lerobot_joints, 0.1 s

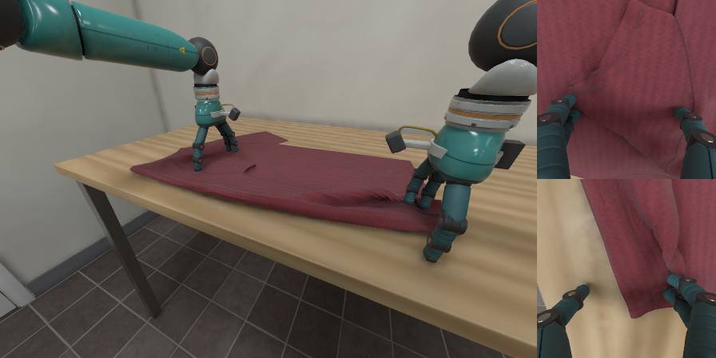R joints 91 43 -80 93 80 -78 70, 497 -77 21, 4 0 -100, 100 0 4, 103, tips 0 -60 145, 12 62 146, -12 59 147. L joints 73 62 -56 66 -98 82 -161, 579 389 18, 2 -1 -100, -100 -1 -2, 126, tips 0 76 144, 12 -76 146, -12 -72 146. Torso joints 449. Base. Head 26 29. Camera 187 39 218, 79 38 -48, 43 -90 0
{"right_j1.pos": 91.4, "right_j2.pos": 42.7, "right_j3.pos": -79.6, "right_j4.pos": 92.9, "right_j5.pos": 80.4, "right_j6.pos": -78.4, "right_j7.pos": 70.5, "right_grip.pos": 82, "right_thumb_x.pos": 0.0, "right_thumb_y.pos": -59.8, "right_thumb_z.pos": 145.5, "right_index_x.pos": 11.5, "right_index_y.pos": 62.0, "right_index_z.pos": 146.2, "right_middle_x.pos": -11.5, "right_middle_y.pos": 58.7, "right_middle_z.pos": 146.6, "left_j1.pos": 72.7, "left_j2.pos": 62.1, "left_j3.pos": -56.2, "left_j4.pos": 66.1, "left_j5.pos": -98.3, "left_j6.pos": 82.3, "left_j7.pos": -161.0, "left_grip.pos": 100, "left_thumb_x.pos": 0.0, "left_thumb_y.pos": 75.8, "left_thumb_z.pos": 143.9, "left_index_x.pos": 11.5, "left_index_y.pos": -75.7, "left_index_z.pos": 145.8, "left_middle_x.pos": -11.5, "left_middle_y.pos": -71.8, "left_middle_z.pos": 146.2, "t1.pos": 449.2, "forward.pos": 0.0, "left.pos": 0.0, "turn_left.pos": 0.0, "pan.pos": 25.8, "tilt.pos": 28.5}

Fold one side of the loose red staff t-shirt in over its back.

{"right_j1.pos": 91.4, "right_j2.pos": 42.6, "right_j3.pos": -79.5, "right_j4.pos": 92.5, "right_j5.pos": 80.5, "right_j6.pos": -78.4, "right_j7.pos": 70.2, "right_grip.pos": 83, "right_thumb_x.pos": 0.0, "right_thumb_y.pos": -60.7, "right_thumb_z.pos": 145.4, "right_index_x.pos": 11.5, "right_index_y.pos": 63.6, "right_index_z.pos": 146.2, "right_middle_x.pos": -11.5, "right_middle_y.pos": 60.2, "right_middle_z.pos": 146.6, "left_j1.pos": 72.9, "left_j2.pos": 61.8, "left_j3.pos": -56.3, "left_j4.pos": 65.3, "left_j5.pos": -98.3, "left_j6.pos": 82.2, "left_j7.pos": -161.5, "left_grip.pos": 100, "left_thumb_x.pos": 0.0, "left_thumb_y.pos": 71.8, "left_thumb_z.pos": 146.9, "left_index_x.pos": 11.5, "left_index_y.pos": -72.7, "left_index_z.pos": 146.8, "left_middle_x.pos": -11.5, "left_middle_y.pos": -73.1, "left_middle_z.pos": 146.9, "t1.pos": 449.1, "forward.pos": 0.2, "left.pos": 0.0, "turn_left.pos": 0.0, "pan.pos": 25.8, "tilt.pos": 28.5}
